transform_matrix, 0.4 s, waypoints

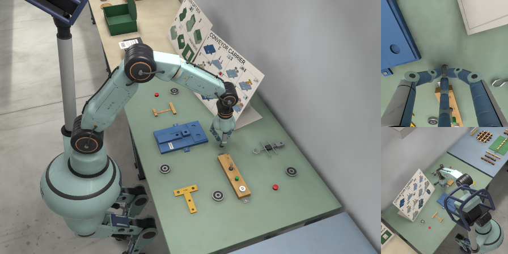R 487 -100 40, -1 0 -100, 71 -71 -1, 11, tips 0 -15 145, 12 6 144, -10 6 144. Base. Camera 45 -961 1105, 23 66 -72, 94 -33 0
matrix: 0.708 0.706 -0.011 0.487 0.707 -0.708 0.001 -0.100 -0.007 -0.008 -1.000 0.040; gripper: 0.011; thumb: 0.000 -0.015 0.145; index: 0.012 0.006 0.144; middle: -0.010 0.006 0.144
base: 0.000 0.000 0.000

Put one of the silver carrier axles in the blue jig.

matrix: 0.708 0.707 -0.009 0.487 0.707 -0.708 0.001 -0.100 -0.006 -0.007 -1.000 0.035; gripper: 0.014; thumb: 0.000 -0.013 0.147; index: 0.012 0.007 0.147; middle: -0.012 0.006 0.147
